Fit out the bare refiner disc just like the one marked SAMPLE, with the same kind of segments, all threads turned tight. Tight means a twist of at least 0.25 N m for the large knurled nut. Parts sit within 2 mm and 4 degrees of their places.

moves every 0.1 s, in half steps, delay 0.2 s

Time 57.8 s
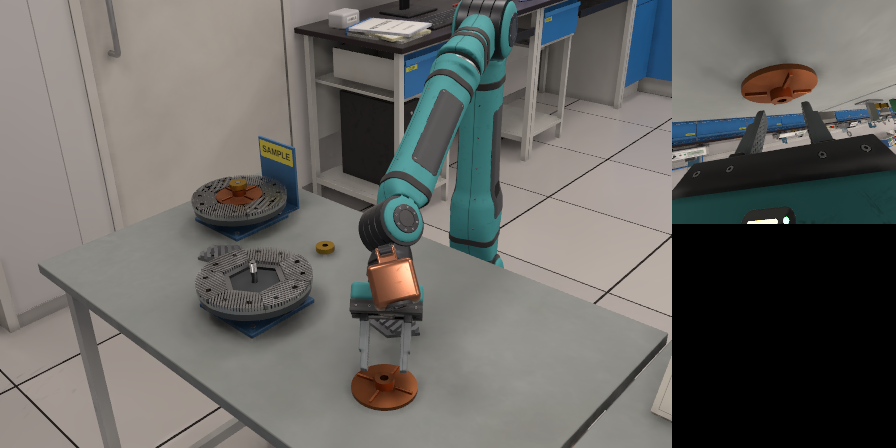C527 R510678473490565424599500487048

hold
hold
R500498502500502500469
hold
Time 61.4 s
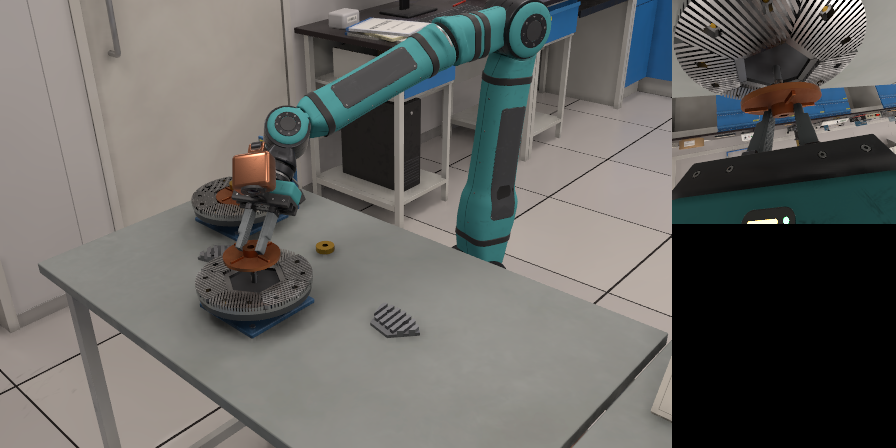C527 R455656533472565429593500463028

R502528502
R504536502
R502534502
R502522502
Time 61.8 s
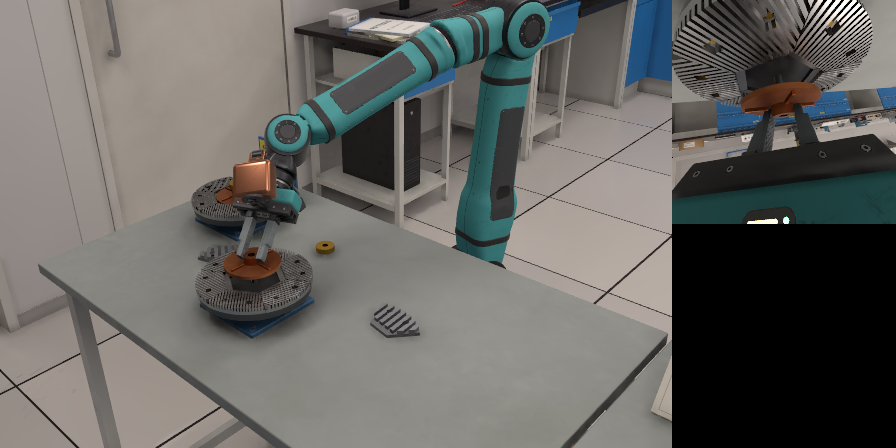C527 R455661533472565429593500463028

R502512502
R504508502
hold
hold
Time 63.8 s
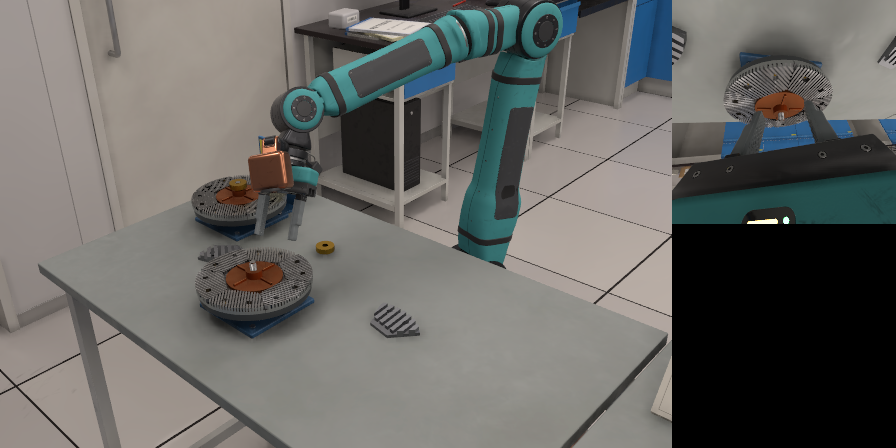C527 R468659551482587455593501464056

R553530584541498486500
R553530584543498486500
R553532584543498484500
R551534582541498484500
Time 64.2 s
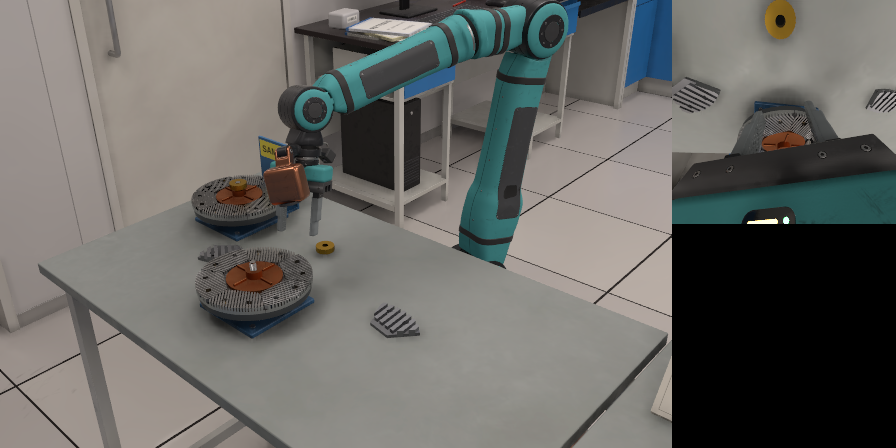C527 R477664566491597478594501465056

R547538574531498487500
R540538560520498493500
R525528537510500496500
hold
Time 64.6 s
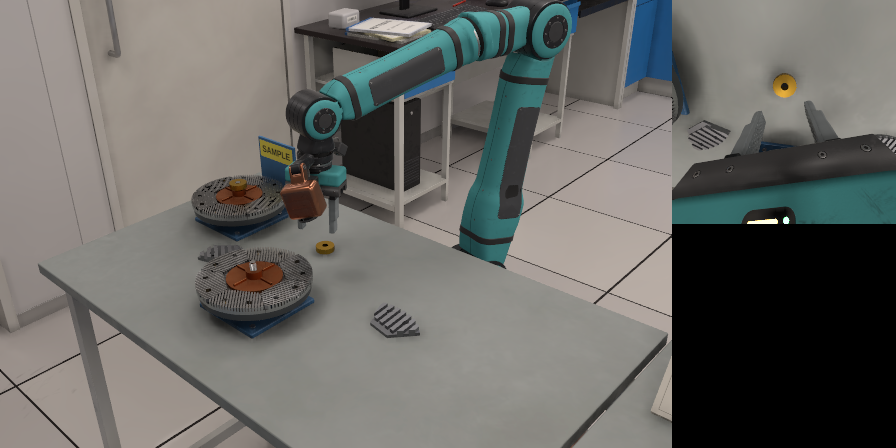C527 R485671579499600498594500466056

hold
hold
hold
R502520500
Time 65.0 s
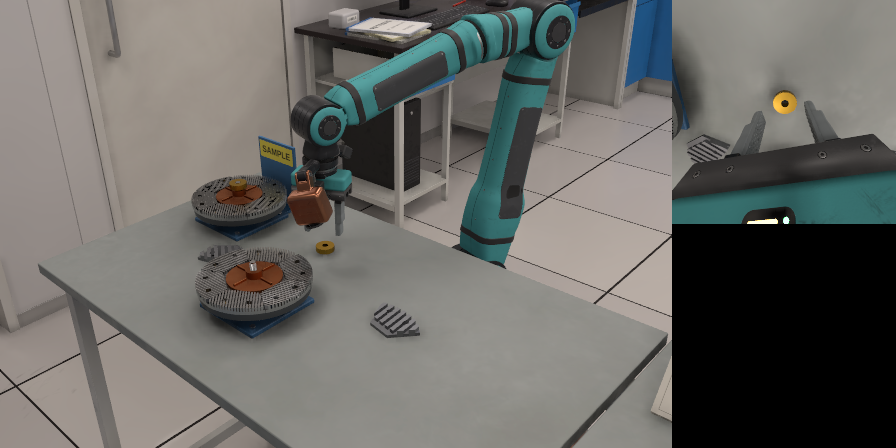C527 R486673581500600500594500466056

R502540498
R502552498
R502544500
R502532500
R502520502
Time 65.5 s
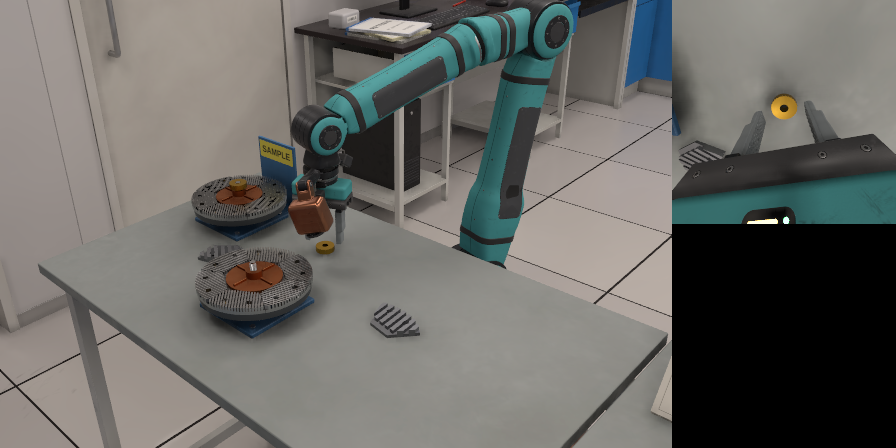C527 R486681581500600500594500466056

R502510500
hold
hold
R500498502500500500469
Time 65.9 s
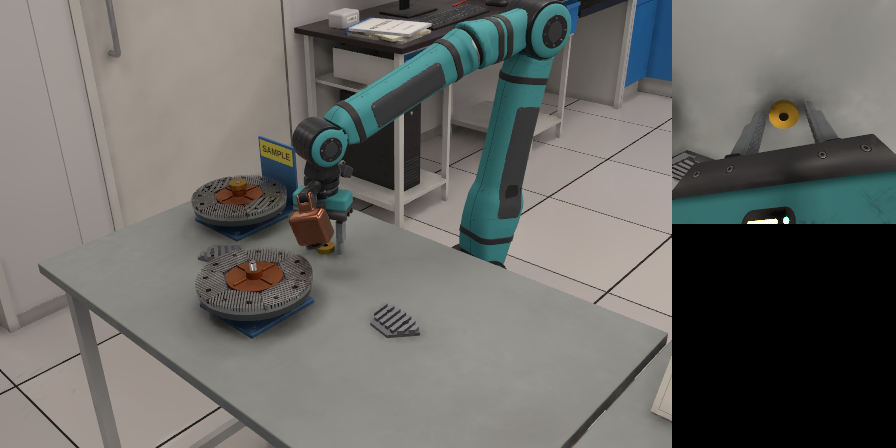C527 R487684581500600500594500466056

hold
hold
hold
hold
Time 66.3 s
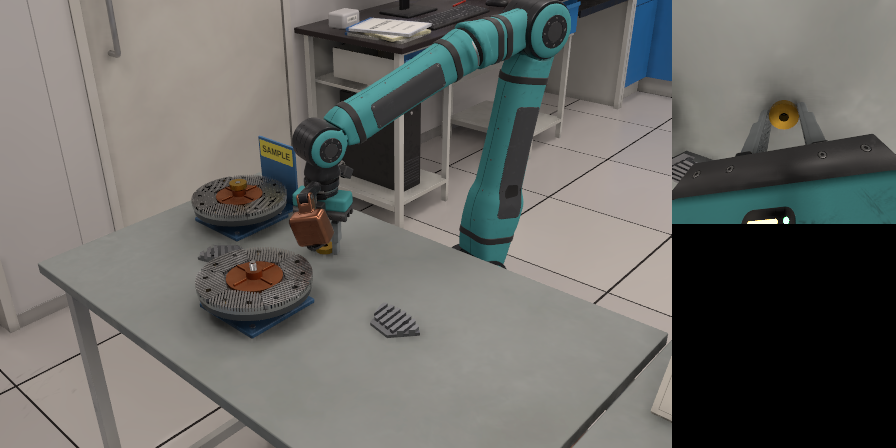C527 R486684581500600500594500466037

hold
R500470500500498500500
R498442496500496500500
R489416480500486500500
R478410461500474500500
R462420440500464500500
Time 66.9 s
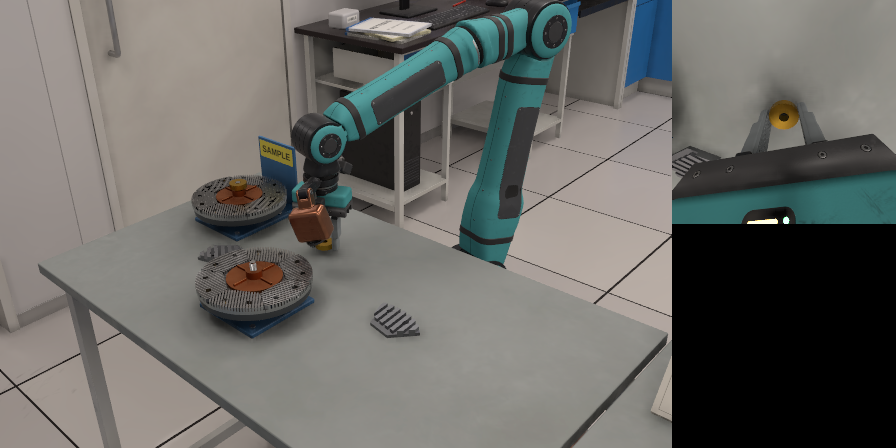C527 R486678580500600500595500468037

R455434430500462500500
R449450422500460500500
R447458418500460500500
R447462414500460500500
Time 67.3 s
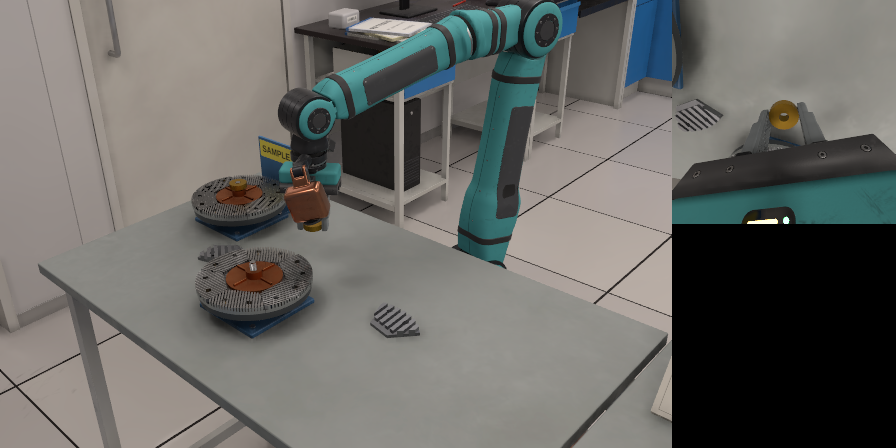C527 R479664570500600500599500489037

R447464414500460500500
R447466414500460500500
R445468414498460500500
R446474412498460500500
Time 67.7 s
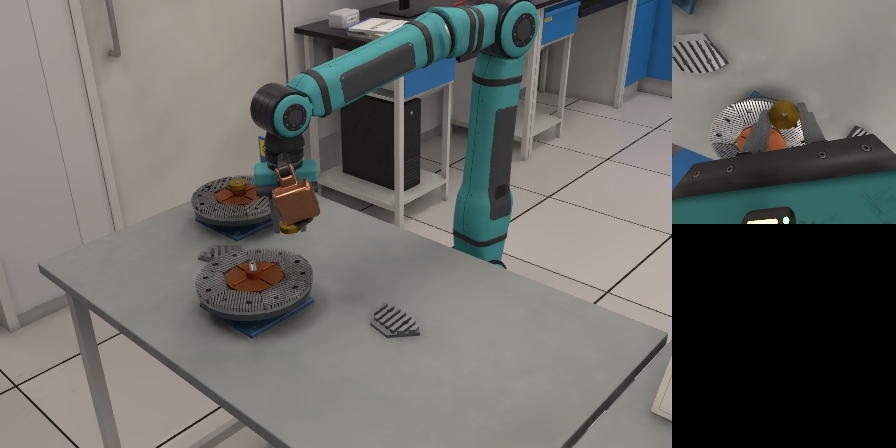C527 R469658554500600501599500514037

R445486414498464500500
R459512432500474500500
R474532457500486500500
R491528482
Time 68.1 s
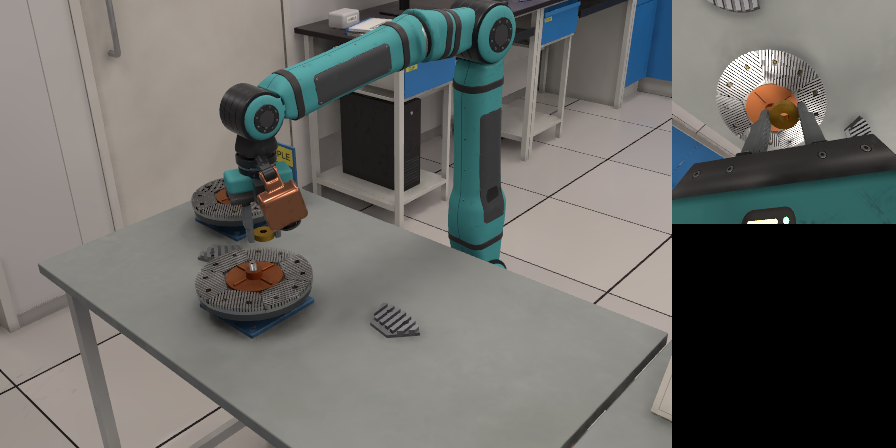C527 R459654538500600500593500538037

R498512496
hold
hold
R502506500
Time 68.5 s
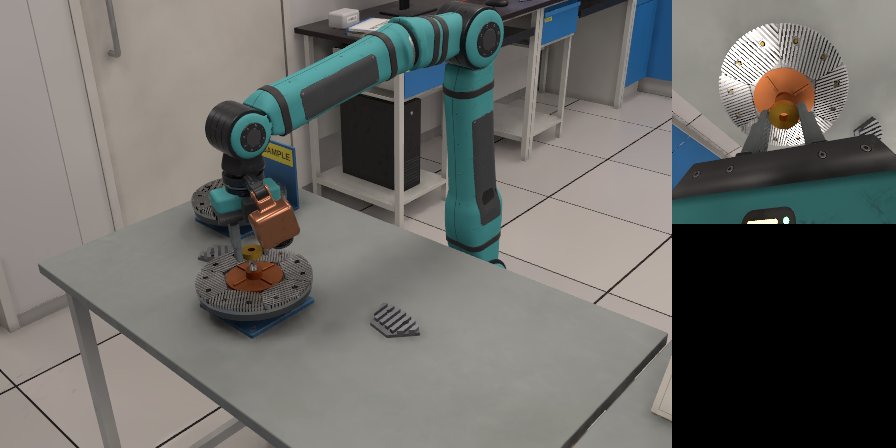C527 R456659534500600500591500541037

R502514500
R502518500
R502514502
R502512502
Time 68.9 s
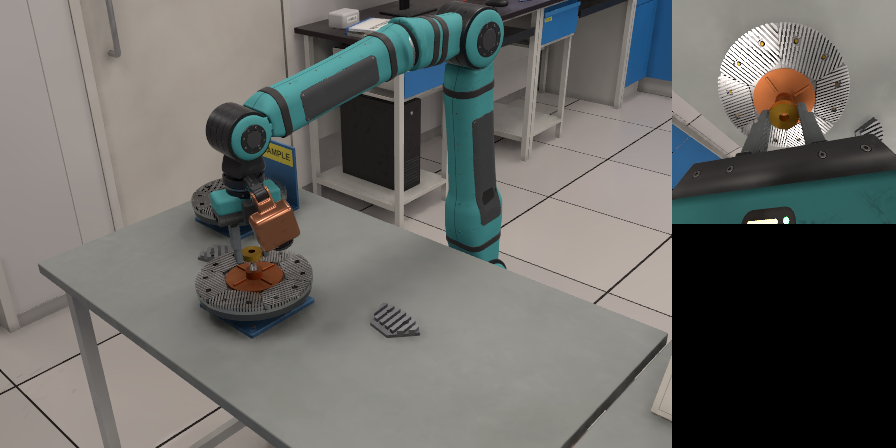C527 R456661534500600500591500541037

R502512502
R502508500
hold
hold
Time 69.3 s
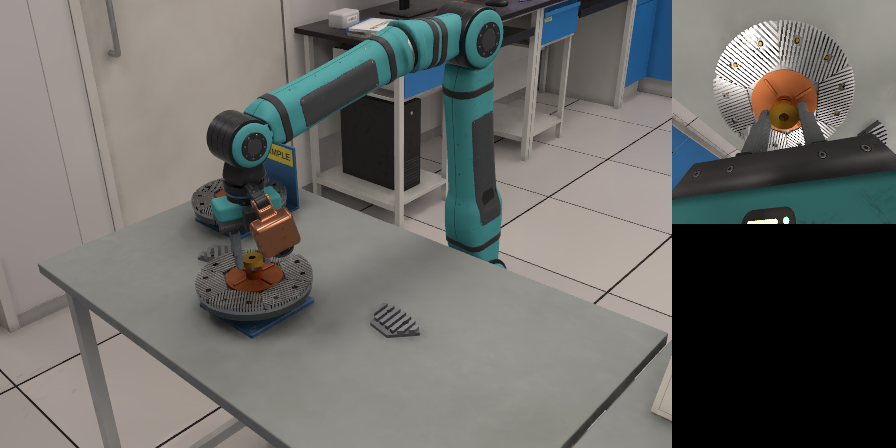C527 R456663534500600500591500541038

R502500500500546500500
R504498500500592500500
R504498500500624502500
R504498500500628502500
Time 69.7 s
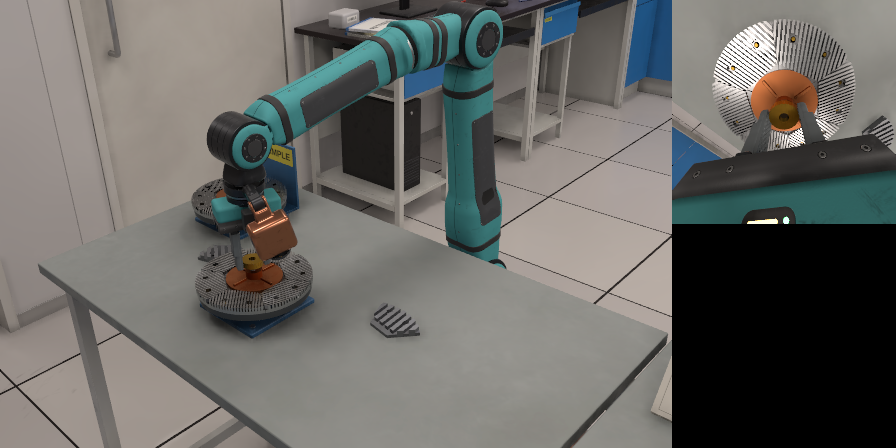C527 R456663534500600500600500508037

R502498500500630502500
R502498500500632502500
R502498500500632502500
R502498500500630502500
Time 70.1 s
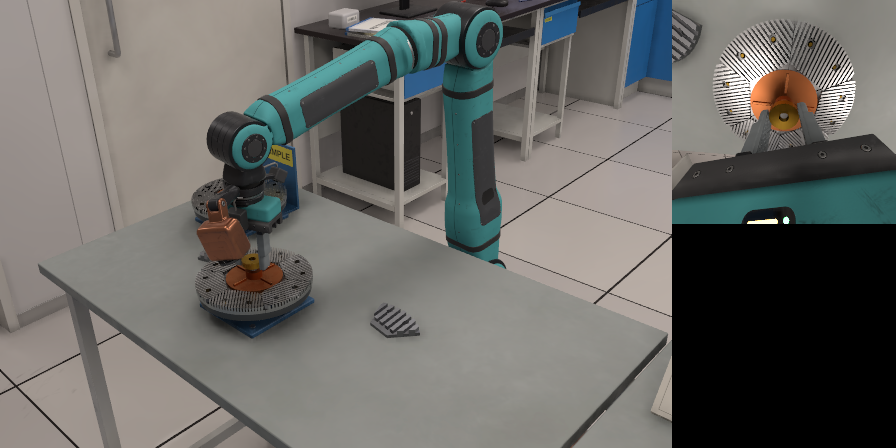C527 R456663534500600500580500440037

R502498500500630502500
R502498500500630502500
R502498500500630502500
R502498500500630500500
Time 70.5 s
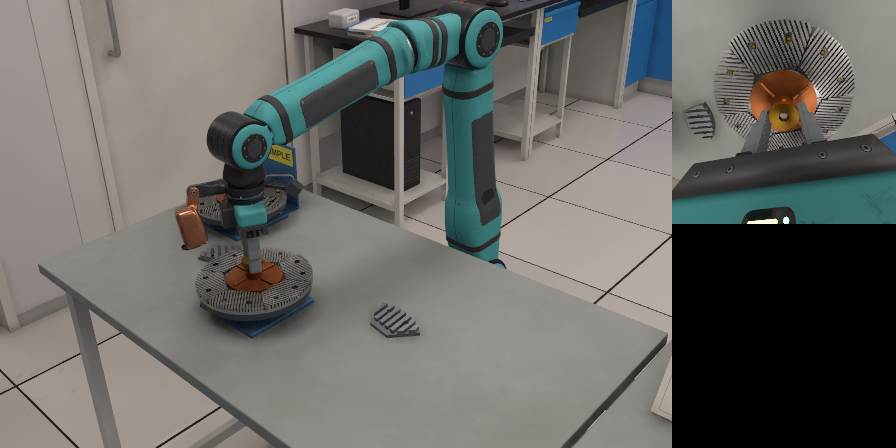C527 R456663534500600500510500401037

R502498500500630500500
R502498500500630500500
R502498500500630500500
R502498500500630500500
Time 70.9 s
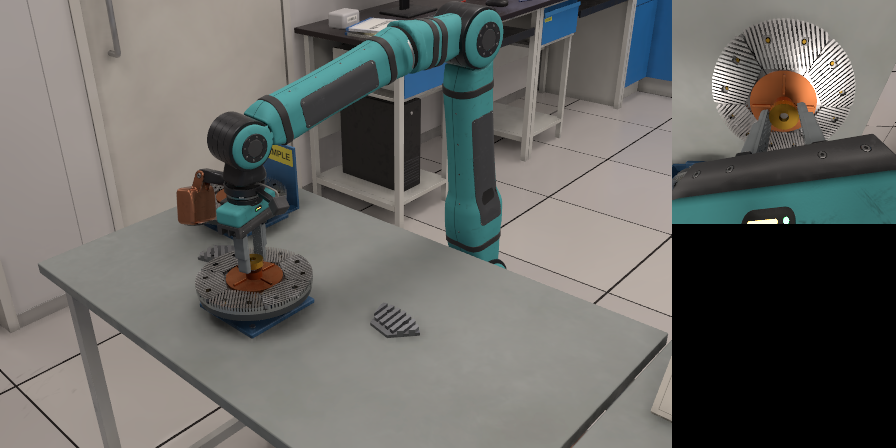C527 R456663534500600500434500425037

R502498500500630500500
R502498500500630500500
R502498500500630500500
R504498500500624500500
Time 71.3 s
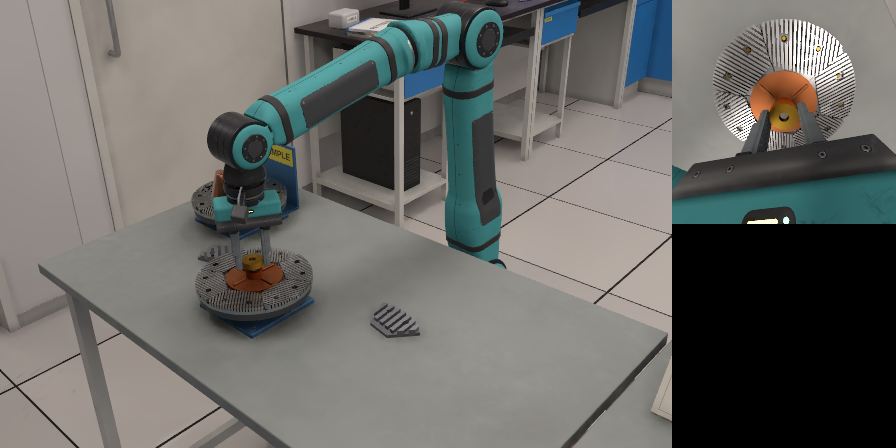C527 R456663534500600500400500508037

R504498500500592500500
R502498500500554500500
R502498500500522500500
hold
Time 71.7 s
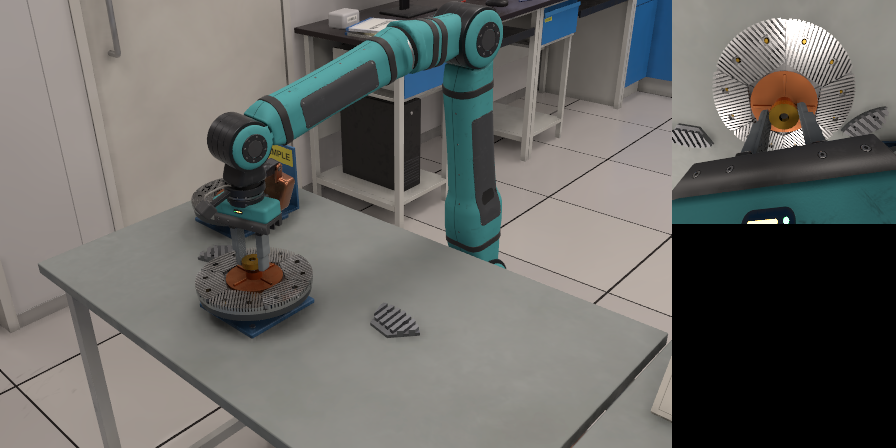C527 R456663534500600500417500556037

hold
hold
R502498500500500500510
R502498500500500500507
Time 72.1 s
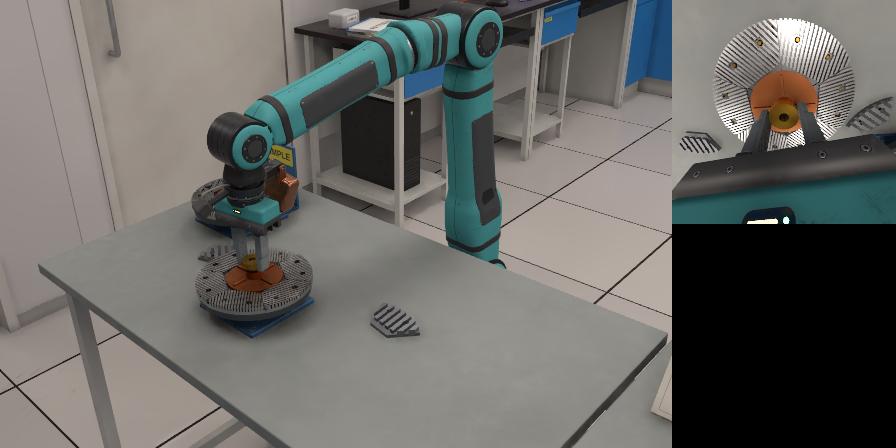C527 R456663534500600500419500558037

hold
R504498502
R504498502500476500500
R502498502500434500500
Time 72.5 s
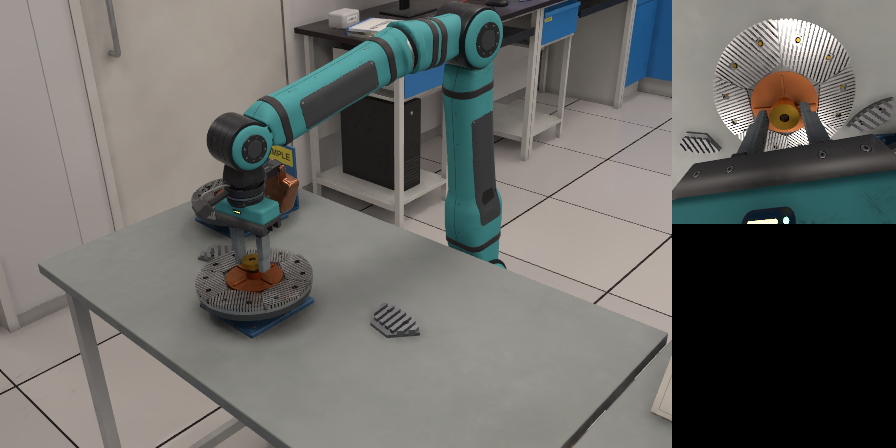C527 R456664534500600500419500558044

R502496500500398500500
R502496500500380500500
R502498500500376502500
R502498502500376502500
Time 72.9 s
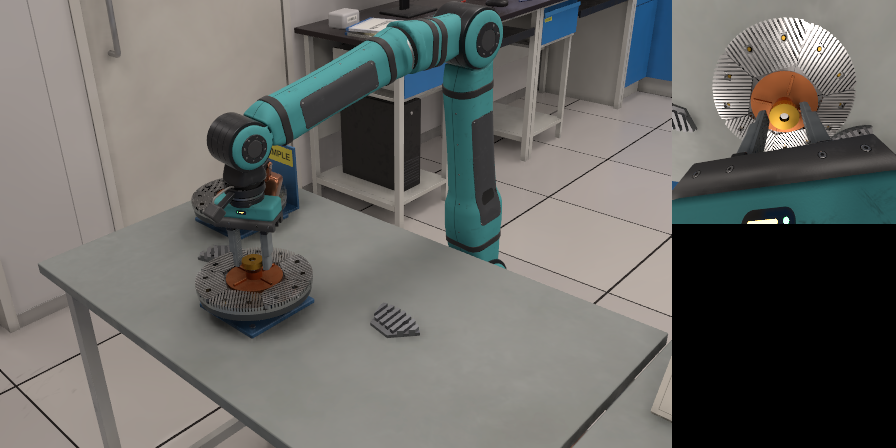C527 R456663534500600500400500500044

R502498502500376500500
R502496502500376500500
R502498500500376500500
R502498500500376500500
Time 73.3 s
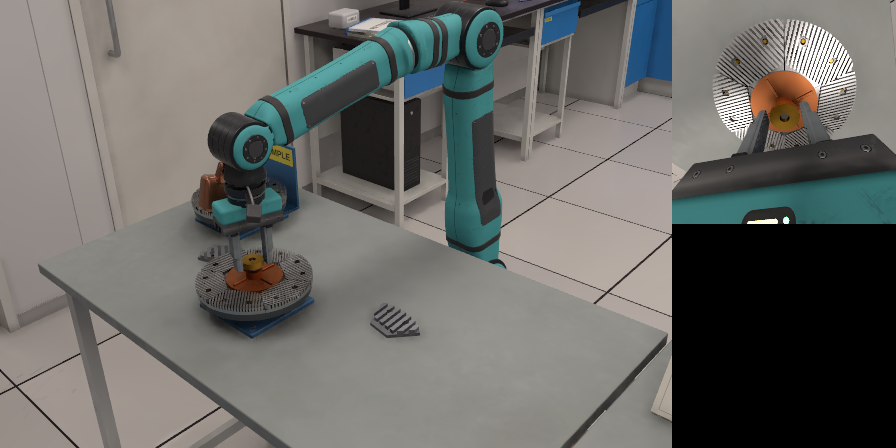C527 R456664534500600500423500436044

R502498500500376500500
R502498502500376500500
R502498502500376500500
R502496502500376500500
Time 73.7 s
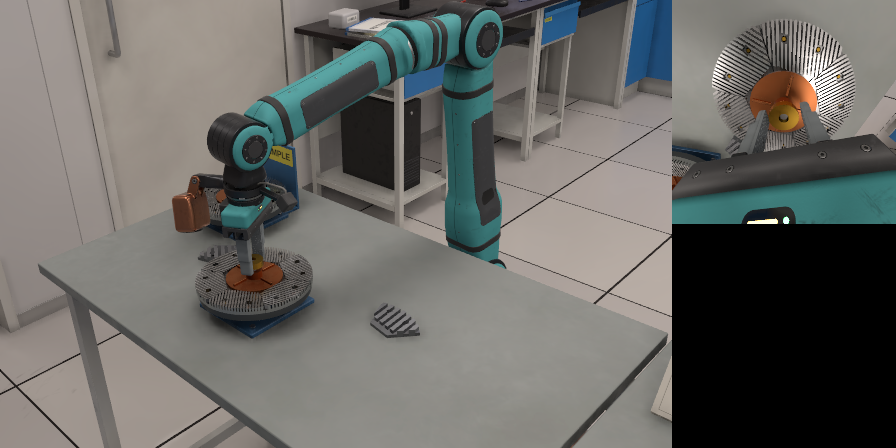C527 R456664534500600501491501400044

R502496500498376500500
R502498500498376500500
R502498502500376500500
R502498502500376500500
